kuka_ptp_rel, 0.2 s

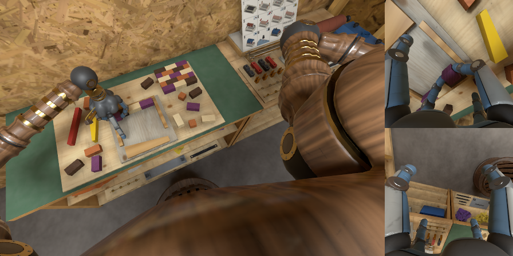R joints 34 74 90 119 104 97 -35, 70 -747 228, 0 0 -100, 46 89 0, 195, tips 0 -110 179, 109 0 179, 0 109 179, -109 0 179. L joints 50 61 -97 109 61 -94 -27, 606 179 95, 0 1 -100, -6 100 1, 30, tips 0 26 178, 116 0 177, 0 -24 178, -116 0 176. Torso joints 429. Base. Camera 92 -24 836, 39 -15 -91, -37 -93 0

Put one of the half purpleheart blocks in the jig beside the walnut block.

L: PTP_REL {A1 -1.45, A2 -0.63, A3 -1.49, A4 -2.00, A5 -1.66, A6 -0.11, A7 0.39}
L: GRIP(15.7)
L: SET_thumb({thumb_x 0.0, thumb_y 4.3, thumb_z 2.4})
L: SET_middle({middle_x 0.0, middle_y -5.0, middle_z 3.0})
L: SET_ring({ring_x 0.1, ring_y 0.0, ring_z 1.1})
